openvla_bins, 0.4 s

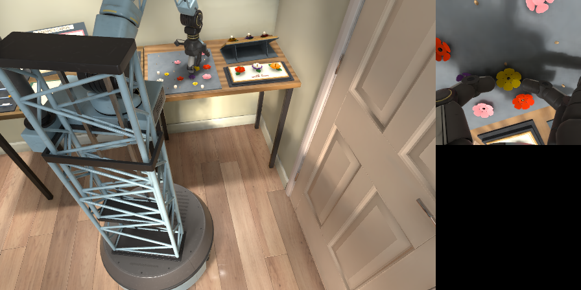R -119 -415 1512, 1 63 77, 28 -74 61, 43, tips 0 -34 158, 30 125 157, 0 32 160, -30 125 157. Camera 1691, 0 -66 -75

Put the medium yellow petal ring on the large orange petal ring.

128 129 130 128 128 129 70 128 131 128 128 128 128 128 126 128 128 128 128
